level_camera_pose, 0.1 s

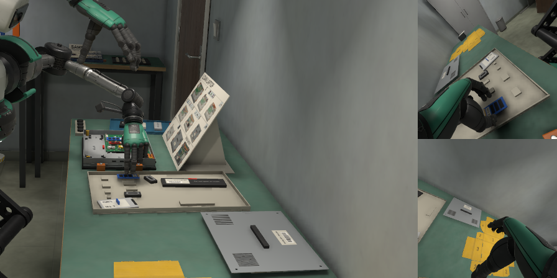R -201 215 1303, 0 100 0, 100 0 -7, 96, tips 15 -12 123, 21 106 124, 4 106 125, -13 107 122, -28 104 102. L -198 616 1772, 1 100 -3, -24 3 97, 38, tips 15 -21 124, 24 -73 126, 6 -73 125, -10 -40 66, -21 -39 59. Base. Camera 658, 2 27 96, 100 -8 0
R450554576500600500600500493096t500500500i500500500m500500500r500500500l500500500 L450654693501600497476503597038t500500500i500500500m500500500r500500500l500500500 B500500500

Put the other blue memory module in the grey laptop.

L450655693501600497476503597037i500501499
